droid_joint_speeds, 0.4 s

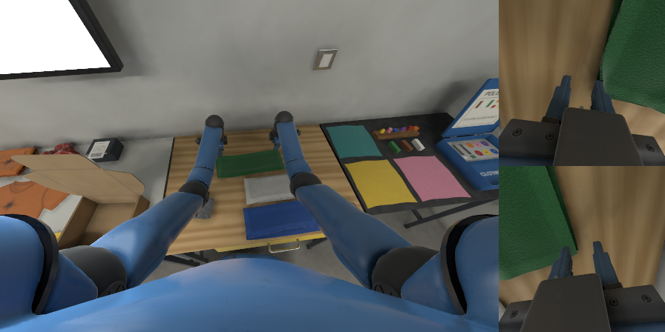R joints -6 43 56 0 -85 -91, 718 -144 850, 22 2 -98, 97 13 22, 32. L joints -7 38 64 -5 -94 -74, 676 163 845, 13 7 -99, -98 -17 -14, 32. Torso joints 638. Base. Head 0 56. Camera 102 0 1552, 56 0 -83, 0 -100 0

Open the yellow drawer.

[0.00, -0.09, 0.44, 0.00, -0.24, 0.00, 0.66, 0.00, -0.19, 0.61, 0.01, -0.14, -0.02, 0.66, 0.000, 0.000, 0.000, 0.000, 0.00, 0.00]
